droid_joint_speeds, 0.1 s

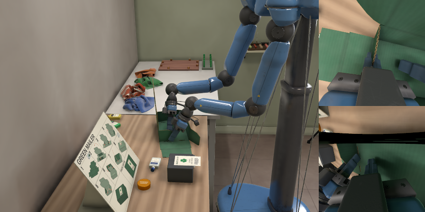R joints -5 13 76 35 -79 -7, 538 -52 34, 12 57 -81, 18 -82 -55, 0. L joints -28 6 85 -17 -65 37, 534 37 20, 51 4 -86, 8 -100 0, 6. Torso joints 740. Base. Camera 615 1573 871, -1 -92 -39, -100 3 -4

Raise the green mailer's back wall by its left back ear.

[0.07, 0.01, 0.71, -0.33, -0.76, 0.34, 1.00, 0.00, 0.01, -0.02, 0.00, 0.01, 0.00, 0.94, 0.001, 0.000, 0.000, 0.00]
